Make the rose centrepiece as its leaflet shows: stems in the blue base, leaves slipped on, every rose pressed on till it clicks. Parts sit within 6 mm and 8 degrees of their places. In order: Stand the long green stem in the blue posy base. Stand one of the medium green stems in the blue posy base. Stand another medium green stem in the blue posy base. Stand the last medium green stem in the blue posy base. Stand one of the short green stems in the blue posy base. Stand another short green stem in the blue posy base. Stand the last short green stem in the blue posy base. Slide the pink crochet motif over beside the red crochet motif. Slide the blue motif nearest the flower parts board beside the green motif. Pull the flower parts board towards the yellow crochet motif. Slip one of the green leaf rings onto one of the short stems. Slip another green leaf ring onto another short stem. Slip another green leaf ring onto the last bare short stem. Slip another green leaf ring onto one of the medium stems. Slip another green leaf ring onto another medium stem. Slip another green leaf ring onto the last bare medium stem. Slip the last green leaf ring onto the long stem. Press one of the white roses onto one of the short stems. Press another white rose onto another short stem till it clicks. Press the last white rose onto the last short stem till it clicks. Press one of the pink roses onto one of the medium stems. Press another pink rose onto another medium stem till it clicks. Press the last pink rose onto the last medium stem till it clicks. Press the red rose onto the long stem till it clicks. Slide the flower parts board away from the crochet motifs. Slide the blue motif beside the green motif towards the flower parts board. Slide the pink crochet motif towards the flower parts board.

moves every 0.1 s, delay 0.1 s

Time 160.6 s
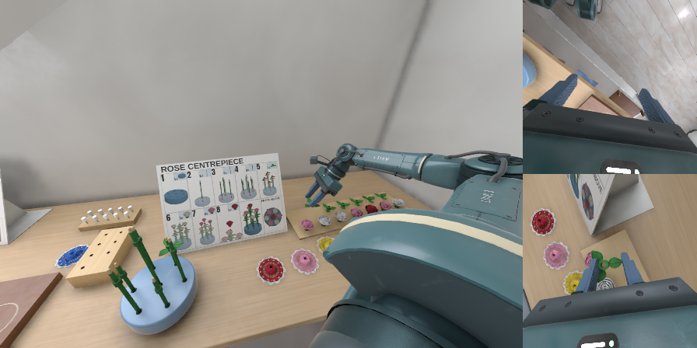C530 R542601378451587502503499600040e605541312 L387576229499600500427500432110e389534154 E457530

R467463467499525501500
R462466470499524501500
R459469472499524500500e501497498
R455473476499525500500
R451476480499526501500
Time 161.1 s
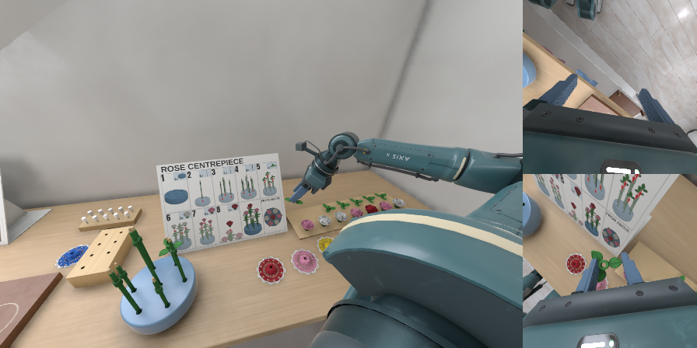C530 R521584362457587524547499588040e607537307 L387576229499600500427499432110e389534154 E457530

R448481481499526501500
R447484483500527501500
R448488483500528501500
R449492482499528501500
R452497475499528500500
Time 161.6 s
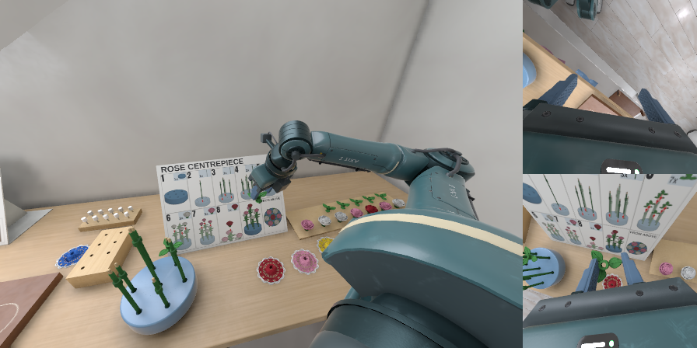C530 R494576352472587542583500555040e581547337 L387576229499600500427499432110e389534154 E457530

R456501465500526500500e409508539
R462505456500522500500e419489526
R470508450500518500500e427475514 Le500502500
R475510447499514500500e432469505
R477511446499512500500e433464497
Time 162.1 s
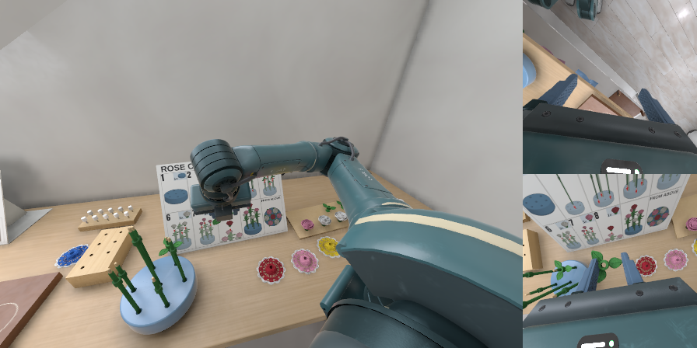C530 R475578329490587549598500521040e537541349 L387576229499600500427499432110e389534154 E457530

R474511447499510500500e430459486
R469510450499508500500e432457477
R466509456e440459469
R464509463499500501500e451464467
R467508473499496501500e465474471
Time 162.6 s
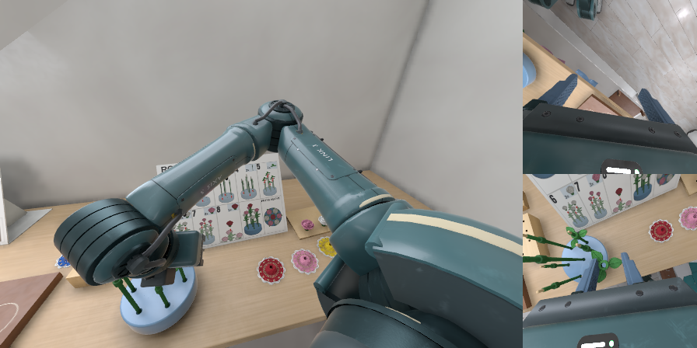C530 R458584304496586550600499509040e503519336 L387576229499600500427499432110e389534154 E457530

R472507482499493501500e477487480
R479505489499493500500
R485504494499494500500
R491503496499496501500
R495502498500497501500
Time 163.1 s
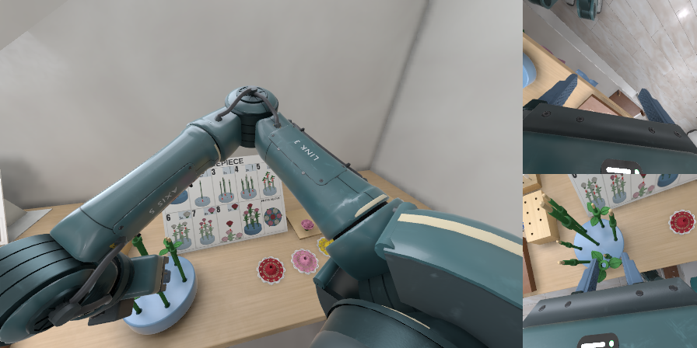C530 R448586298490587548598500519040e495517329 L387576229499600500427500432110e389534154 E457530

R497501499
hold
hold
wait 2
R501500503
R502500507
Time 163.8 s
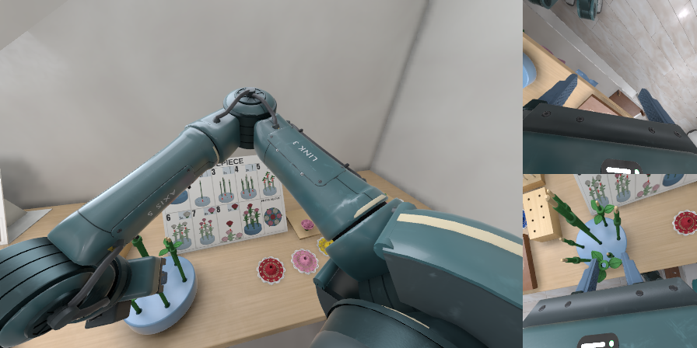C530 R447587298489587549598500521040e495517330 L387576229499600500427500432110e389534154 E457530

R502501510
R502501510
R501501508
R501500506
hold
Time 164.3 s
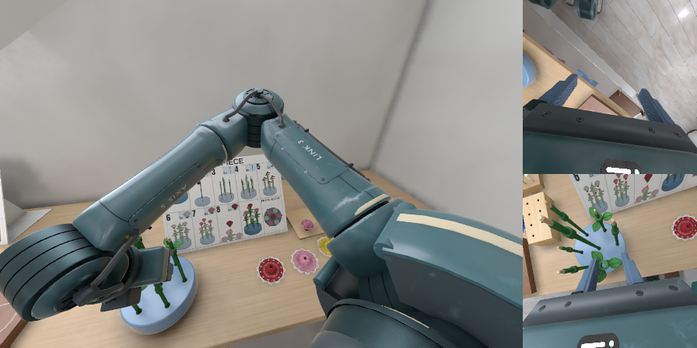C530 R448587302489587548598500521040e498518332 L387576229499600500427500432110e389534154 E457530

R500501501
R500505500
R500508500
R500510500
R500511500
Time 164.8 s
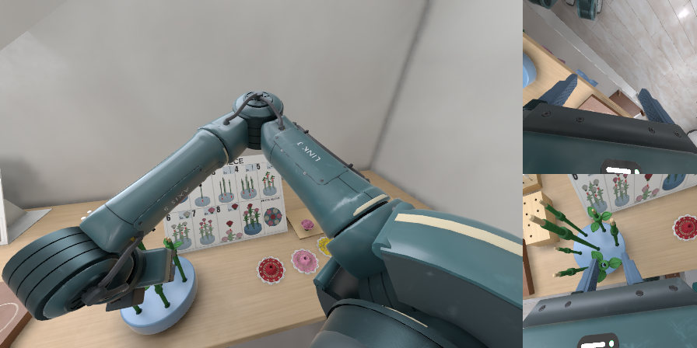C530 R448590303489587549598500521040e498519332 L387576229499600500427500432110e389534154 E457530

R500513500
R500513500
R500512500
R500510500
R500508500
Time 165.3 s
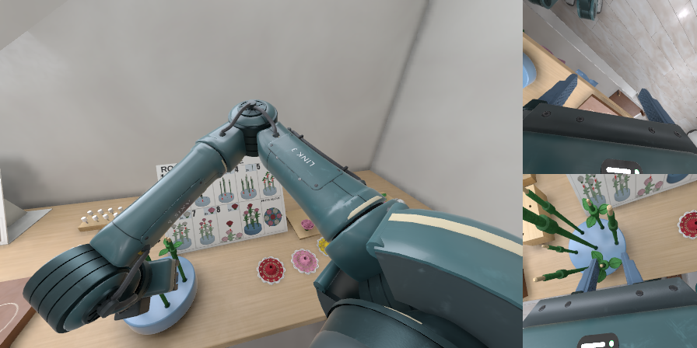C530 R448597303489587549598500521040e496523333 L387576229499600500427500432110e389534154 E457530

R500505500
hold
hold
R500501500500500499510
R500501500500500499505
hold
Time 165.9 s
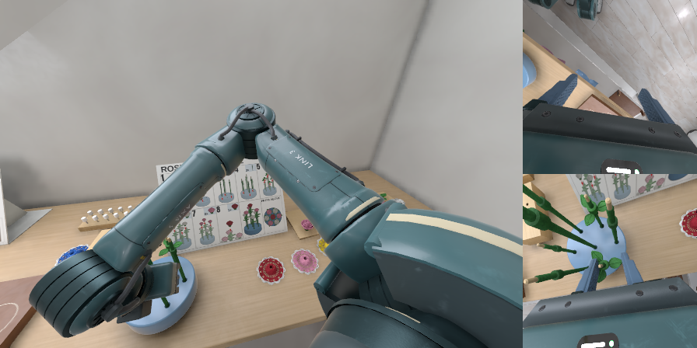C530 R448598303490587549598500521040e496524332 L387576229499600500427500432110e389534154 E457530

hold
hold
hold
R500498500500500500507
R500492499
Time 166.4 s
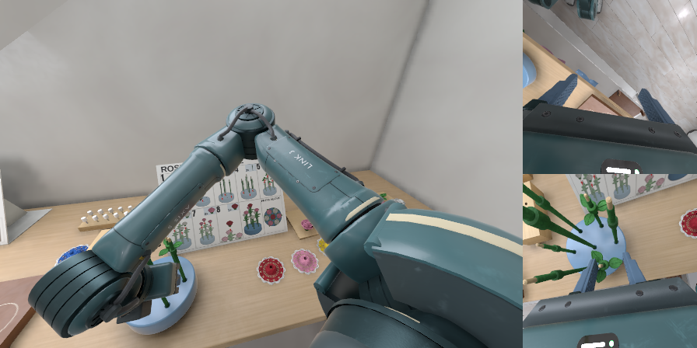C530 R448598303490587549598500521045e496524332 L387576229499600500427500432110e389534154 E457530

R502485499
R508476500500502501500
R518470503499504501500
R533474512500507500500e532482512
R545482522500511499500e542486515
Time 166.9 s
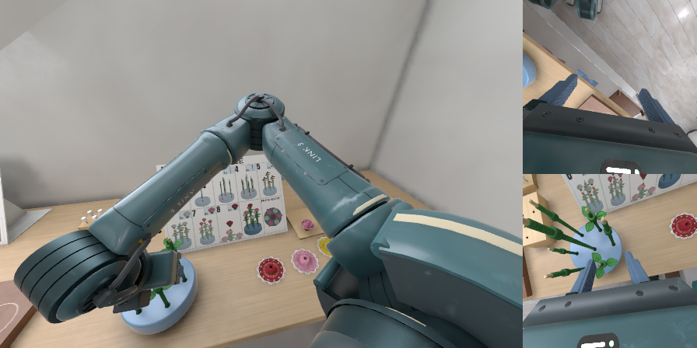C530 R452588303491587548598501518052e501519334 L387576229499600500427500432110e389534154 E457530

R550492529500515499500
R550500533500518500500
R548507537500520500500
R545513539500522500500
R544517539500522499500e549516510
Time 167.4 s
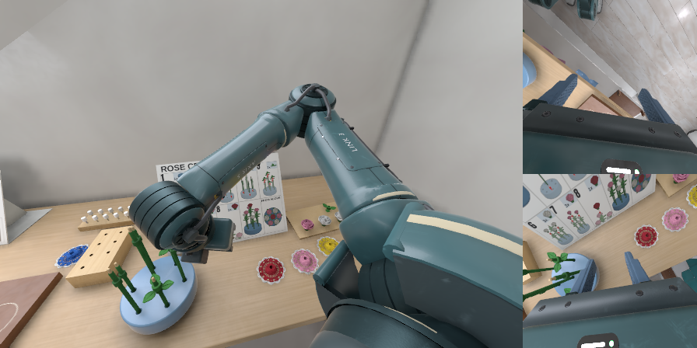C530 R479585321506587549599501486052e532519344 L387576229499600500427500432110e389534154 E457530

R544519539500521499500e550516505
R544518538500519500500
R546517536501516500500
R548515535501513500500
R549513533500511499500
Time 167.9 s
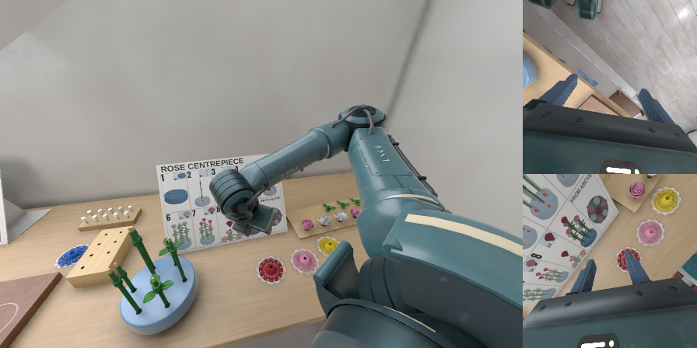C530 R504595341522587543589500453052e562530344 L387576229499600500427500432110e389534154 E457530

R551511532500509499500
R551510532501508500500
R550511533501507500500
R549513534500507500500
R548514536500508499500
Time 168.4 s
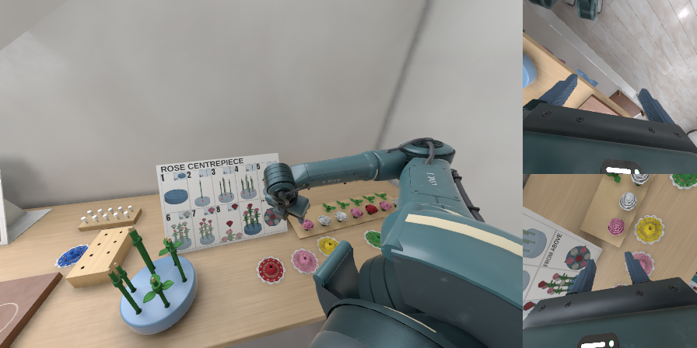C530 R528600357528587540581501441052e586542333 L387576229499600500427500432110e389534154 E457530

R546515537501508499500
R543517539501509499500
R541519542501510500500
R538520544501510500500
R536520544500510500500
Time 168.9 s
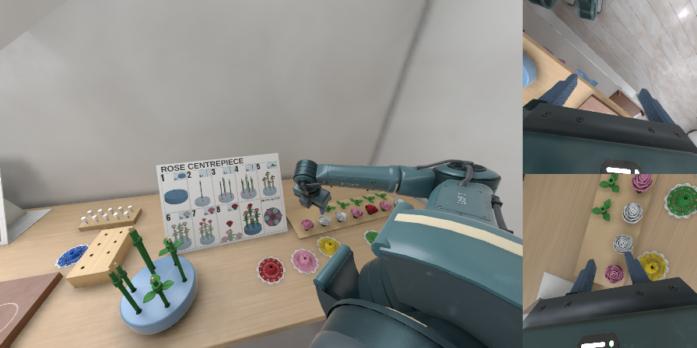C530 R552609377535587534570500428052e597548323 L387576229499600500427500432110e389534154 E457530

R532520541500509500500
R528519536501508500500
R523516528501506500500
R518513521501504499500
R513510514501503499500
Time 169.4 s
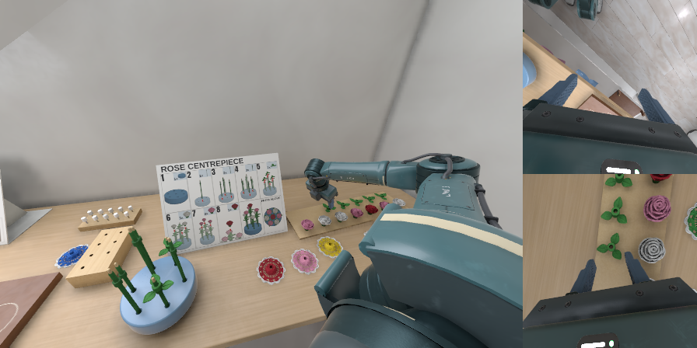C530 R570620398540587528557500418052e591546328 L387576229499600500427500432110e389534154 E457530

R509507509501502500500
R506504505
R503502503500501500500
hold
hold
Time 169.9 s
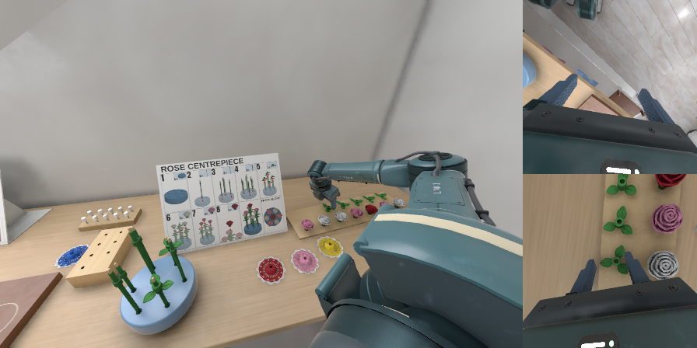C530 R573623401541587527554500416052e590546330 L387576229499600500427500432110e389534154 E457530

hold
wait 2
R501502501500501500500
R501504502500502500500
R501507502500502500500
R501509501500502500500
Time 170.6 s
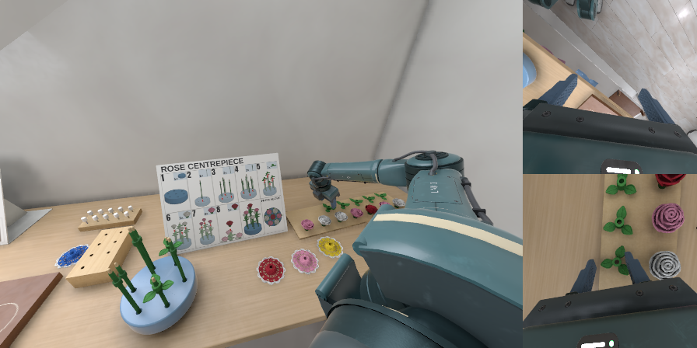C530 R574624402542587526552500415052e589546331 L387576229499600500427500432110e389534154 E457530

R500509500
R500508500
R500505500
R500503500
hold
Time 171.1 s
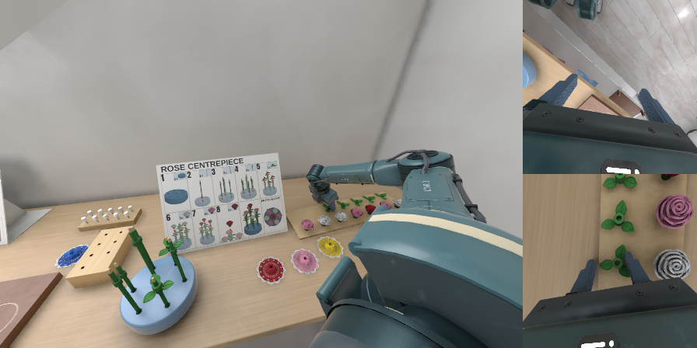C530 R574628402542587525551500414052e587546332 L387576229499600500427500432110e389534154 E457530

hold
R500500500500500500460
R500500500500500500460
R500500500500500500460
R500500500500500500460
R500500500500500500490
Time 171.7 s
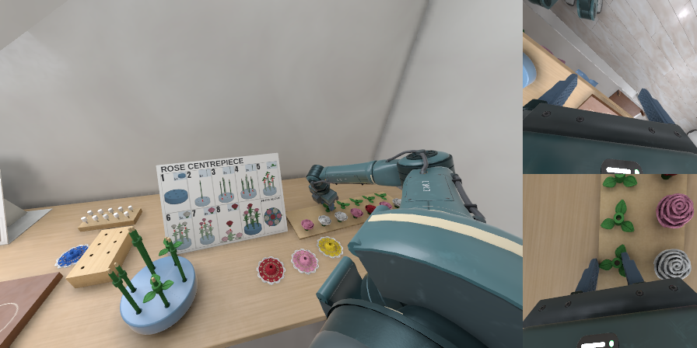C530 R574628402543587525551500414041e587546332 L387576229499600500427500432110e389534154 E457530

R500500500500500500490
R500500500500500500490
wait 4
R500493500
R498485498500499500500
R492476490500494500500
R485470482500488500500
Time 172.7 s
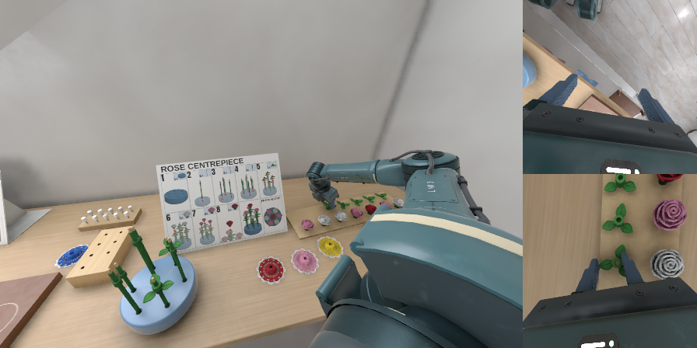C530 R572622400541587527554500416040e591546329 L387576229499600500427500432110e389534154 E457530

R477466474500482500500
R471464468500478500500
R467463466500476500500
R465463467500475500500
R463464468499473500500
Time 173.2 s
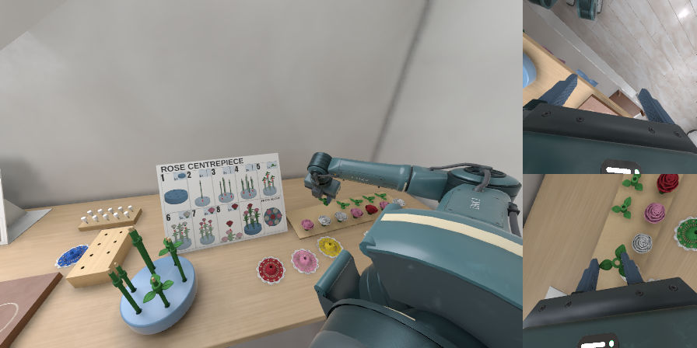C530 R557602384527587542583501444040e602549317 L387576229499600500427500432110e389534154 E457530

R460465470499472500500
R458466472500472500500e499504499
R456467474500473500500
R454469475500473500500
R452471477499474499500
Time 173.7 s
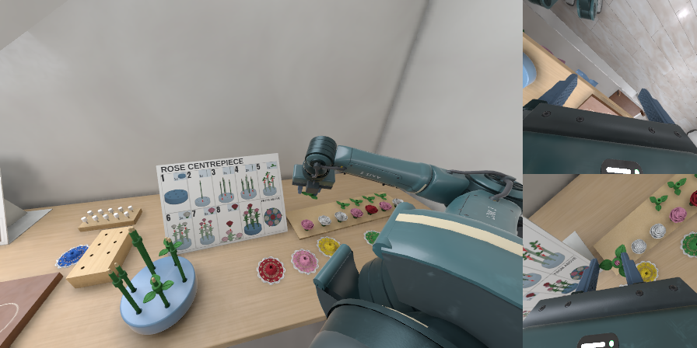C530 R534584369504586550600501492040e602550317 L387576229499600500427500432110e389534154 E457530

R449473478499476500500
R447476479500478500500
R447479479500480500500
R446481480500483500500
R445484481500486501500
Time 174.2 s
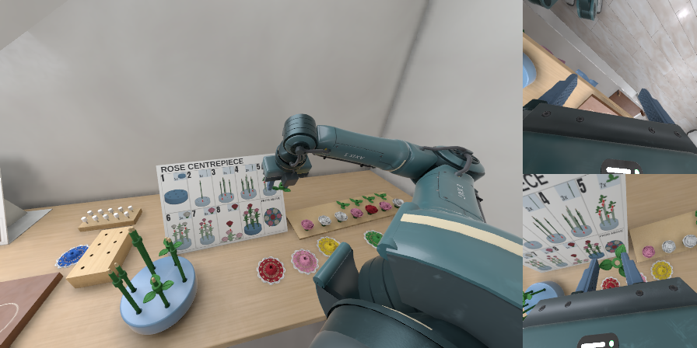C530 R506571357485587548595500530040e587540332 L387576229499600500427499432110e389534154 E457530

R444487481499489501500e454473527
R443490482499494500500e447469525
R443491483500497500500
R442493484500501500500
R442493485500504501500
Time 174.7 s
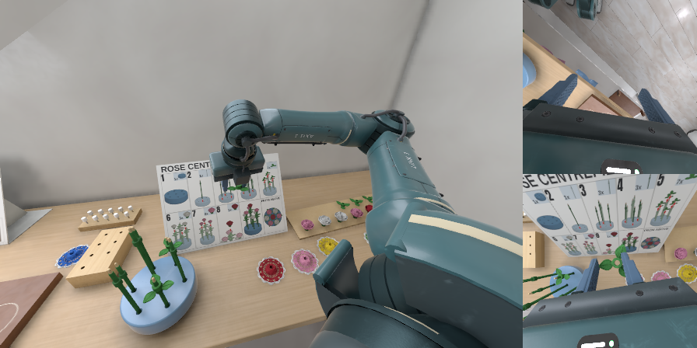C530 R478566349480587545592500540040e564528343 L387576229499600500427499432110e389534154 E457530

R442495485500507501500
R443496484500509501500e431483497
R444498483501510500500e431485490
R445500481501511500500e434490485
R446502477500511501500e435495480
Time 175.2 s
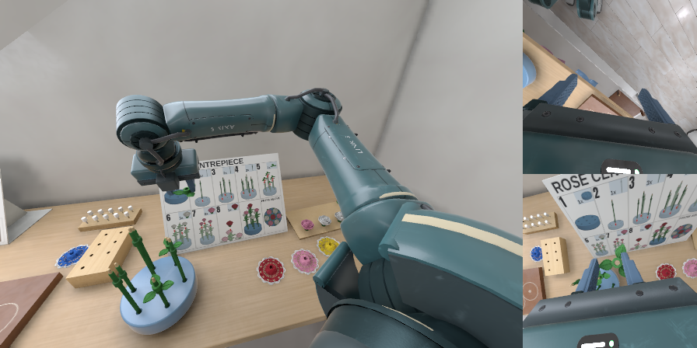C530 R447564340488587548597499525040e527518344 L387576229499600500427499432110e389534154 E457530

R448505473500510501500e438499475
R453510467500511501500
R459515464500514500500
R469519465500520500500e450504462
R479522468500526501500e458504462
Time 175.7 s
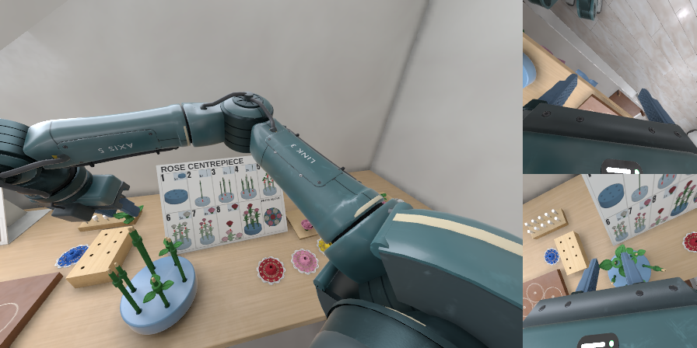C530 R421571321503587549600499496040e488519324 L387576229499600500427499432110e389534154 E457530

R488522474501528501500e467504465
R494521480500528500500e474506470
R498519484500528500500
R499517486500526501500
R500514490500522501500
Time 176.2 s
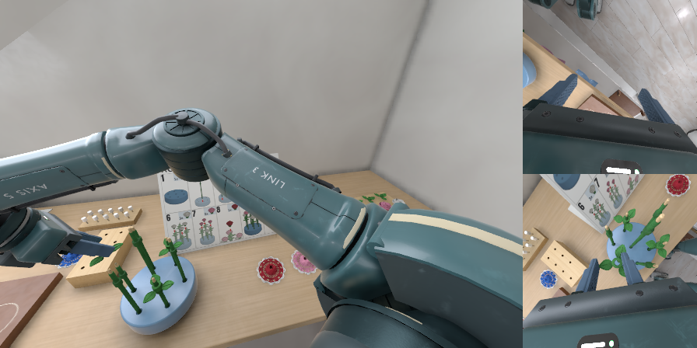C530 R418581311525587543587500451040e476523311 L387576229499600500427499432110e389534154 E457530

R501511493500517500500
R501509495500512500500
R500506496500509500500
R501504498500506500500
R501502498500504500500
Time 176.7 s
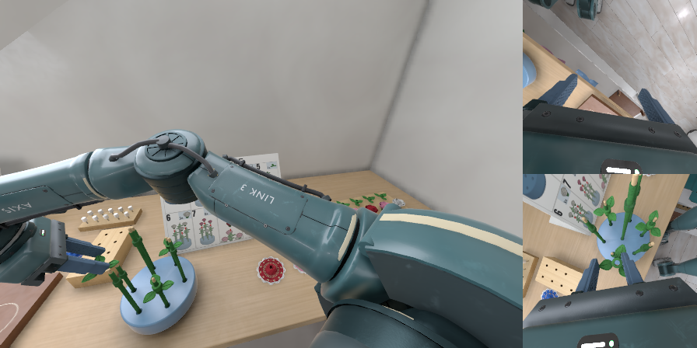C530 R418586307535587535570500429040e471529306 L387576229499600500427500432110e389534154 E457530

R500502499500504500500
R500502499500504500500
hold
hold
hold
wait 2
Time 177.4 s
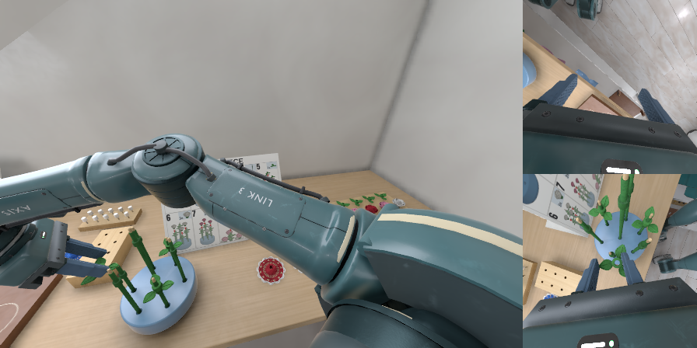C530 R418587307537587533567500426040e470530305 L387576229499600500427500432110e389534154 E457530

R501500503
R502501507
R504501510
R504501511499501500500
R503501509
R502502505
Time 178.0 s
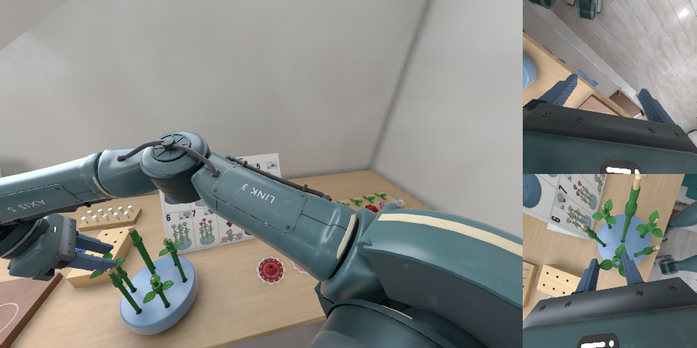C530 R419587311537587532566500425040e472530308 L387576229499600500427500432110e389534154 E457530

R501502503
hold
R500504501
R500508500
R500510500
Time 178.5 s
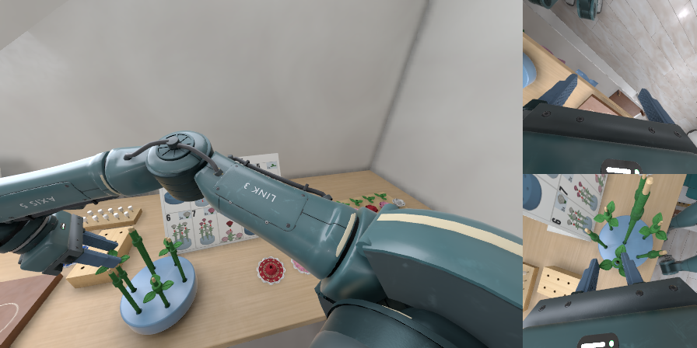C530 R420588312537587532566500425040e472530309 L387576229499600500427500432110e389534154 E457530

R500511500
R500513500
R500514500
R500512500
R500510500
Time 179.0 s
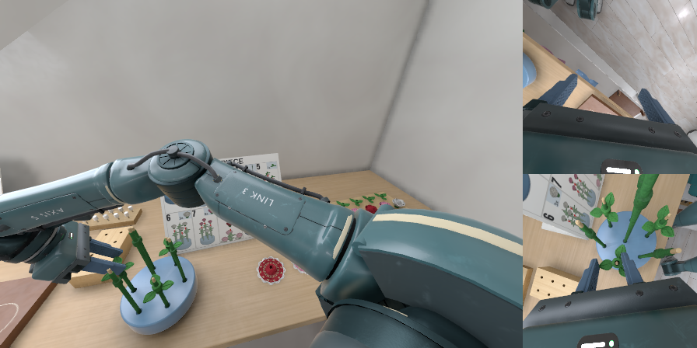C530 R420595312537587532566499425040e472534309 L387576229499600500427500432110e389534154 E457530

R500508500
R500505500
hold
hold
R500500500500500500510
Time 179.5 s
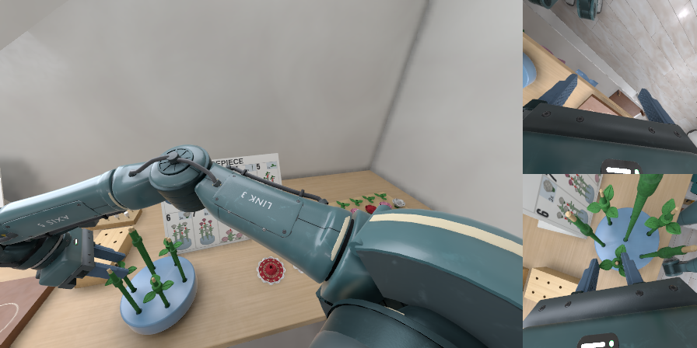C530 R420598312537587532566500425040e472536309 L387576229499600500427500432110e389534154 E457530

R500500500500500500505
R500499500500500500507
R500493499
R499485500500499500500
R501478508500495500500
